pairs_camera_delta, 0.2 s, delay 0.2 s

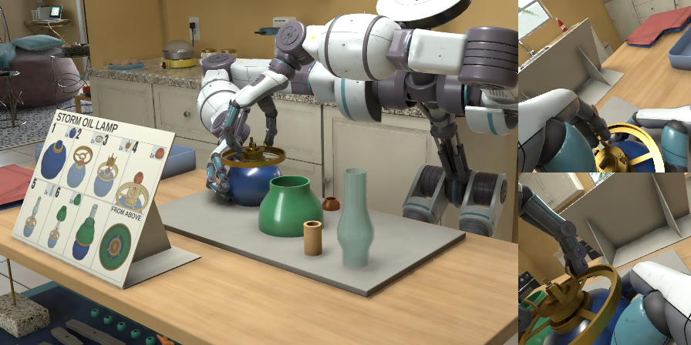R -27 23 1722, 60 60 -54, -76 21 -62, 119, tips 21 -21 149, 30 133 152, 6 124 155. L -16 -75 1684, 4 96 29, 92 -15 37, 64, tips 22 -16 153, 34 -100 155, 9 -100 155. Camera 1418, -4 -96 -28

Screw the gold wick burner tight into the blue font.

R: position x=+0 y=+0 z=+0 rotation rx=+0.3 ry=+0.1 rz=-0.3 grip=-5 thumb thumb_x=+2 thumb_y=+23 thumb_z=+5 index index_x=-2 index_y=-21 index_z=+6 middle middle_x=+0 middle_y=-5 middle_z=+0 | L: position x=-3 y=+0 z=+0 rotation rx=-2.1 ry=-47.8 rz=-14.1 grip=-1 thumb thumb_x=+1 thumb_y=+0 thumb_z=+0 index index_x=+0 index_y=+0 index_z=+0 middle middle_x=+0 middle_y=+0 middle_z=+0
